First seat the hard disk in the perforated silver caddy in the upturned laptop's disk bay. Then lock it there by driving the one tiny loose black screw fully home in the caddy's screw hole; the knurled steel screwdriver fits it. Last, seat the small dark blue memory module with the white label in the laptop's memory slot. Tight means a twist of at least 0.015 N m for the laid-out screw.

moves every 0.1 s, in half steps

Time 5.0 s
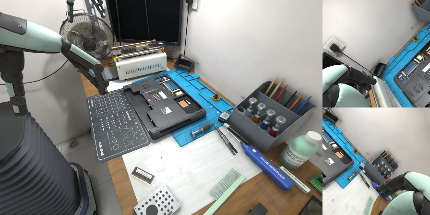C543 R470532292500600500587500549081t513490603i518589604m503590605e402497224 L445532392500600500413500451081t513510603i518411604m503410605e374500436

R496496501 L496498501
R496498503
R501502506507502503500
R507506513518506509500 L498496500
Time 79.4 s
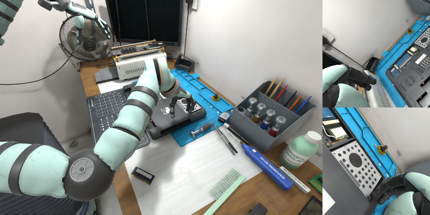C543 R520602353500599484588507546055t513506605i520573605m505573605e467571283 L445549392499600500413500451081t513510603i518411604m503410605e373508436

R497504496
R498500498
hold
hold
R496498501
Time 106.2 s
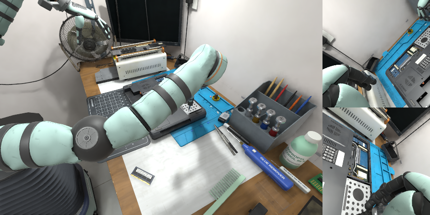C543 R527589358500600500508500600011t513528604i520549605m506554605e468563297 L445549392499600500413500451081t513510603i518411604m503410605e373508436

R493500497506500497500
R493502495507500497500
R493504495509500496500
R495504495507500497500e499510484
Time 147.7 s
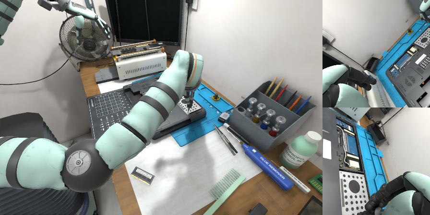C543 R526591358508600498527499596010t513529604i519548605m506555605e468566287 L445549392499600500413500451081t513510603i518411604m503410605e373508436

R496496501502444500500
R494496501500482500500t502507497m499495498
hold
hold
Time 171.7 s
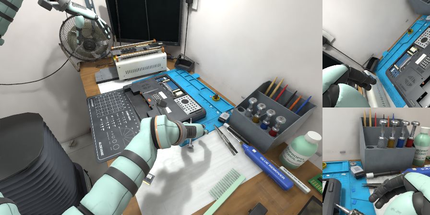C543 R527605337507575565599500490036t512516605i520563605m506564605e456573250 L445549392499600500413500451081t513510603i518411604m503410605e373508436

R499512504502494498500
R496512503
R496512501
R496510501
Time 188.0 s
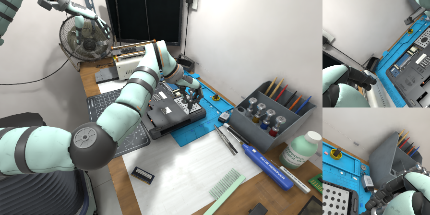C543 R528592359506600500599494486010t512529604i520549604m506554605e468564296 L445549392499600500413500451081t513510603i518411604m503410605e373508436

R500502500500572498500
R500504498498568500500
R498504498498542500500
R496502499498514498500
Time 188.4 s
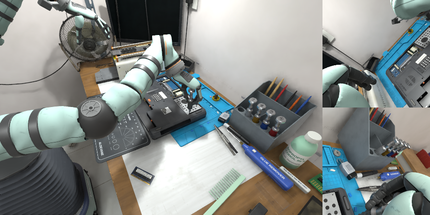C543 R528592359505600497583494444010t513529604i520549605m506554605e466562310 L445549393500600500413500451081t513510603i518411604m503410605e373508436

hold
hold
R496500499
R496496499500502500500t501512496
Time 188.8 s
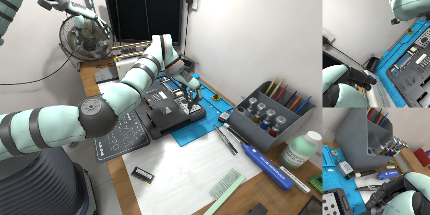C543 R528592359506600496582493444010t513529604i520549605m506554605e466562311 L445549392499600500413500451081t513510603i518411604m503410605e373508436

R498494498
R496490499500492500500
R493488497500452500500
R491490496500412500500e518510403
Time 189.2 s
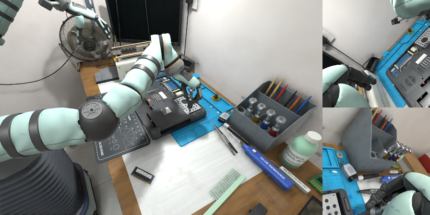C543 R528591359506600497590493457010t513529604i520549605m506554605e467562306 L445549393499600500413500451081t513510603i518411604m503410605e373508436

R491492494500394502500t500511497i500498499m499491497
R493496495500388502500
R495496497502386500500
R497496494502388500500
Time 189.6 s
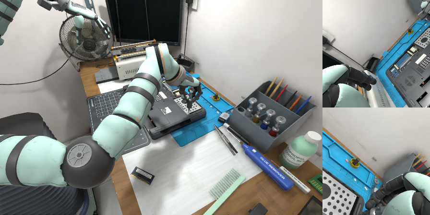C543 R527591359506600502592494538010t513529604i520549604m506553605e468565284 L445549392499600500413500451081t513510603i518411604m503410605e373508436

R498496492502390500500
R499494494502390500500
R499496494502390500500
R499498496502396502500
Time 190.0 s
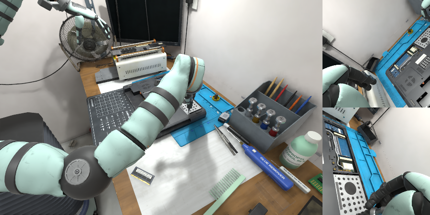C543 R527591357503600506533494594010t513529604i520549604m506553605e468568285 L445549392499600500413500451081t513510603i518411604m503410605e373508436

R498498500502436500500
R494498503500478500500
R494496499
hold
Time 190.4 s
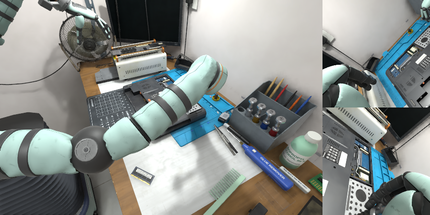C543 R527591357500600507505493600010t513529605i520549604m506553605e468566293 L445549392499600500413500451081t513510603i518411604m503410605e373508436

R496496499500500498500
R496496501497500496500
R498496500493502493500
R496496501t499511496m499491496
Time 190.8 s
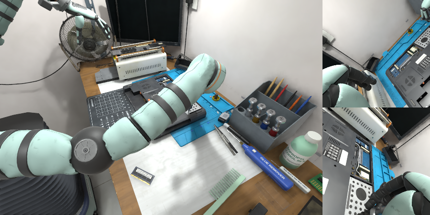C543 R527591357503600504505496600010t513529605i520549604m506553605e468566293 L445549392499600500413500451081t513510603i518411604m503410605e373508436

R496498501498500498500
hold
R496498499
R494500499
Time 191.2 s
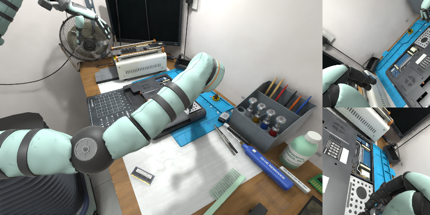C543 R527592357504600503505497600010t513529604i520549604m505553605e468566293 L445549392499600500413500451081t513510603i518411604m503410605e373508436

hold
R496500501
hold
R496500499
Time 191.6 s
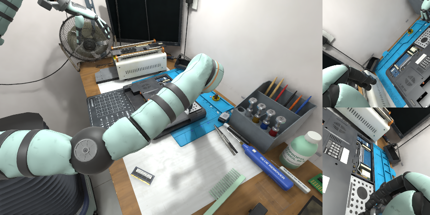C543 R527592357504600503505497600010t513529604i520549604m505553605e468566293 L445549392499600500413500451081t513510603i518411604m503410605e373508436

hold
hold
R498500500t498513495
R496502501t498514495i499497499m500491496
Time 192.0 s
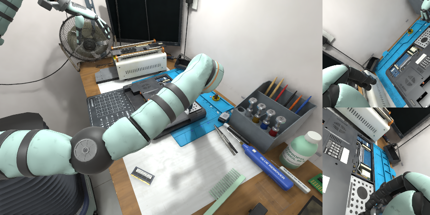C543 R527592357504600503505497600010t513529604i520549604m505553605e468566293 L445549392499600500413500451081t513510603i518411604m503410605e373508436

R496502501500506500500
R498504498500514500500m500490496
R498504498500528500500
R498504500500546500500
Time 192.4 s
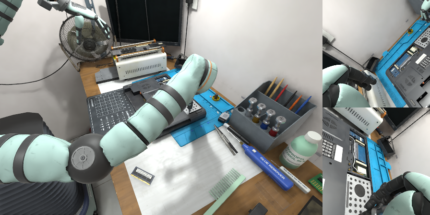C543 R527592358504600503521497598010t511529604i520549604m505554605e468568289 L445549392499600500413500451081t513510603i518411604m503410605e373508436

R498504500500564500500
R498504500500578500500
R496504503500584500500
R498504502500586500500
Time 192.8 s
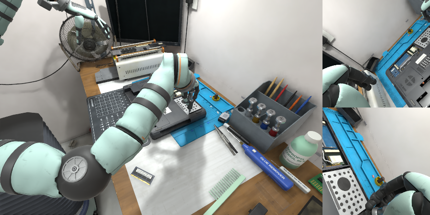C543 R527592358505600499572497569010t511529604i520549604m505554605e468567282 L445549392499600500413500451081t513510603i518411604m503410605e373508436

R500504502500586500500
R500504502500586500500t502513496
R498504502500586500500
R500504502500586500500
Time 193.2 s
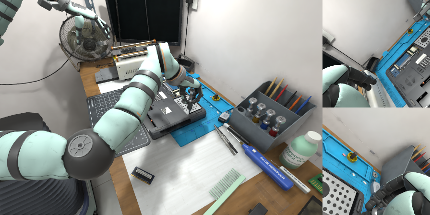C543 R527593358503600498599497511010t511529604i520548604m505554604e468564289 L445549392499600500413500451081t513510603i518411604m503410605e373508436

R500504502500586500500
R500502500500580498500
R498502498498550498500
hold
